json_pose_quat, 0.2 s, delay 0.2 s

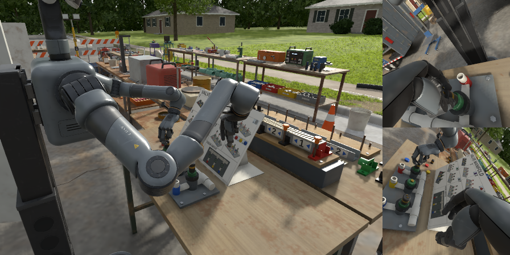R 524 -300 276, 0 0 -100, 42 91 0, 37, tips 16 20 123, 26 74 124, 6 74 125, -13 40 66. L 454 84 136, 0 -1 -100, 85 53 0, 17, tips 18 -32 123, 25 -64 124, 6 -68 124, -13 -42 57. Base. Camera -14 -903 665, 49 78 -39, 85 -53 0
{"right": {"position": [0.524, -0.300, 0.276], "rotation": [0.002, -0.217, -0.976, 0.000], "gripper": 0.037, "thumb": [0.016, 0.020, 0.123], "index": [0.026, 0.074, 0.124], "middle": [0.006, 0.074, 0.125], "ring": [-0.013, 0.040, 0.066]}, "left": {"position": [0.454, 0.084, 0.136], "rotation": [0.002, 0.487, 0.873, -0.004], "gripper": 0.017, "thumb": [0.018, -0.032, 0.123], "index": [0.025, -0.064, 0.124], "middle": [0.006, -0.068, 0.124], "ring": [-0.013, -0.042, 0.057]}, "base": [0.000, 0.000, 0.000]}

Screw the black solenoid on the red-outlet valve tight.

{"right": {"position": [0.524, -0.299, 0.277], "gripper": 0.038, "index": [0.026, 0.074, 0.125], "ring": [-0.013, 0.041, 0.066]}, "left": {"position": [0.457, 0.083, 0.139], "rotation": [0.004, 0.528, 0.849, 0.000], "gripper": 0.003, "thumb": [0.018, -0.039, 0.121], "index": [0.025, -0.059, 0.123], "middle": [0.006, -0.063, 0.123]}}
